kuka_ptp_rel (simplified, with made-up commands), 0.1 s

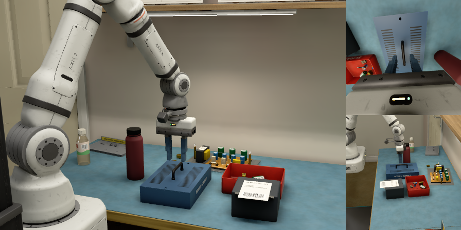R joints 25 21 122 0 37 -27, 453 -184 114, 1 0 -100, -3 100 0, 34. Torso joints 479. Base. Camera -681 -627 546, 90 36 -24, 37 -93 -2

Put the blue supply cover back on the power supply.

PTP_REL {A1 -0.02, A2 0.39, A3 0.02, A4 0.01, A5 -0.40, A6 0.01}
